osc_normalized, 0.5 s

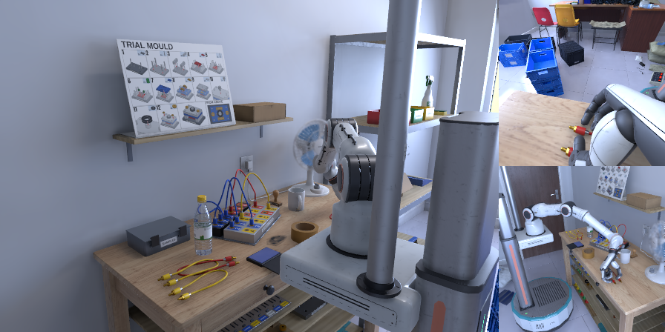R 407 -701 9, 12 -54 -83, -97 11 -22, 13, tips 24 42 155, 25 91 157, 9 62 105, -14 57 94, -30 56 85. Base. Camera -325 842 641, 65 -71 -25, -74 -68 0

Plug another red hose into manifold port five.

[-0.053, -0.008, -0.052, 0.020, 0.045, -0.047, 0.81, 0.000, 0.000, 0.000, -0.007, -0.001, -0.001, 0.000, 0.000, 0.000, 0.000, 0.000, 0.000, 0.000, 0.000, 0.000, 0.000, 0.000, 0.000]
